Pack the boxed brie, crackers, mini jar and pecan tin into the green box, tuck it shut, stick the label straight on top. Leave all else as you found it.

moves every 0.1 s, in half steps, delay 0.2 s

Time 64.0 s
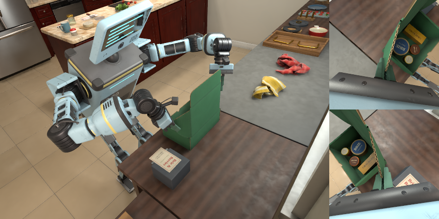C539 R500658413553584512525498403003e398630386 L555658475495589455401501514003e537634569

R501504531499554496500 L472502496497446499500e498488507
R504504532496554495500 L470502493495446497500e499488498
R506506532496552495500 L470504491492446496500
R507508529497550490500 L472506490491446497510
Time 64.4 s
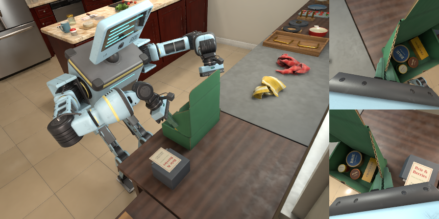C539 R499658420556582486479498402003e404624389 L548659475517588455405502468003e536631573

R507510529494548487500e553480534 L472508490487448493500
R507514529492546482500 L472512490482450491500
R505518528488542476500 L472518492478452490500
R502526525483532472500 L476524497473456496500
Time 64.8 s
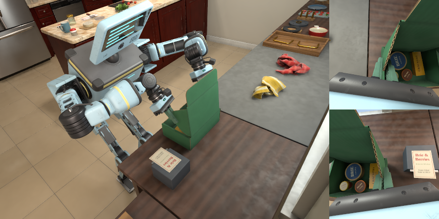C539 R500660426554577466448498415003e412621394 L543660473536584459423502437013e536630570

R496532520478520469500 L478528503471458507500
R492536513473508469500 L483532507473466513500
R490540509467498469500e528502523 L487536511478478511500
R491538505469492474500e526482529 L490532509483490507500
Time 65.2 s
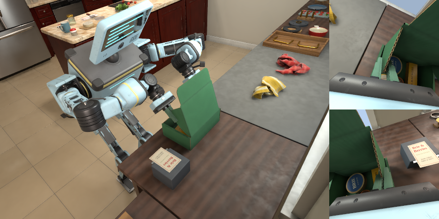C539 R499664431558559444429503430003e421622401 L537665472552575459448489415013e537633566

R494528500476492484500e519472526 L495522506
R496516499487494493500e509478516 L499512503496500501500
R499508498e505490509 L500504500
R502504499499500503500 L500502500500500500500
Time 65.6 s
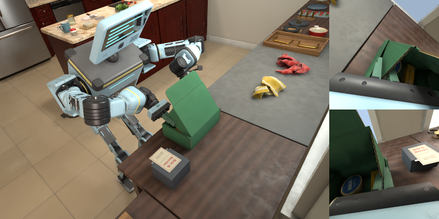C539 R497671432571531436433502426003e426619406 L535672474552572455458476413013e537638569

R502504499
hold
L494500506
L483496518
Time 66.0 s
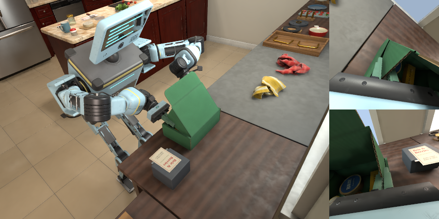C539 R497671432571530436433502426002e427618407 L535672474553572454458475413013e537638569

L477492533
L478488543502502499500
L481478540508514499540e491482537
Re499504498 L479462521518530498540e493468530
